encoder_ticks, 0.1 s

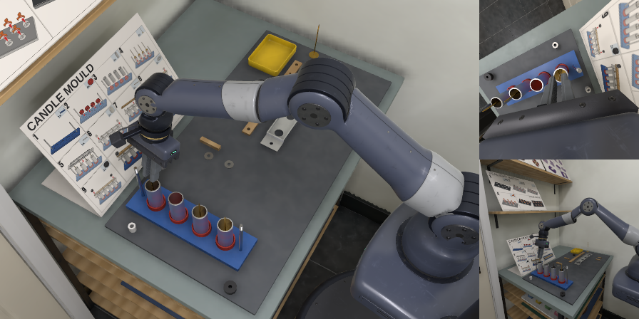R joints -19 61 46 15 69 104, 645 255 156, 0 26 -97, 100 -1 0, 12. Torso joints 588. Base. Camera 102 642 1166, 34 -44 -83, -79 -62 1
1837,2737,2574,2222,2832,3235,12,588,0,0,2048

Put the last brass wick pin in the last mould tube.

1864,2702,2606,2220,2832,3249,24,588,0,0,2048
